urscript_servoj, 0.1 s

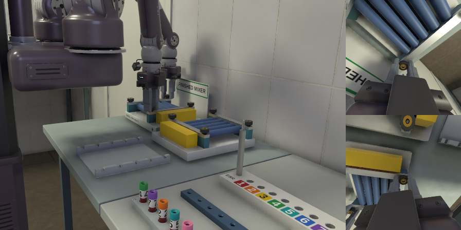R joints -44 39 30 92 0 19 113, 335 78 84, 0 0 -100, -93 -36 0, 24. L joints 7 38 45 62 0 34 -151, 500 246 81, 0 0 -100, -59 81 0, 25. Torso joints 829. Base. Camera -159 -872 339, 51 82 -25, 86 -52 3
servoj([-0.7691, 0.6720, 0.5222, 1.6113, 0.0012, 0.3376, 1.9714]) # right
rq_move(189) # right
servoj([0.1261, 0.6694, 0.7881, 1.0870, -0.0026, 0.5934, -2.6335]) # left
rq_move(188) # left
set_torso([0.829])
set_base([0.000, 0.000, 0.0000])

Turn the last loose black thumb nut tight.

servoj([-0.7705, 0.6694, 0.5247, 1.6122, -0.0155, 0.3316, 2.0788]) # right
rq_move(210) # right
servoj([0.1240, 0.6678, 0.7889, 1.0904, -0.0009, 0.5920, -2.7293]) # left
rq_move(209) # left
set_base([0.000, 0.000, -0.0001])
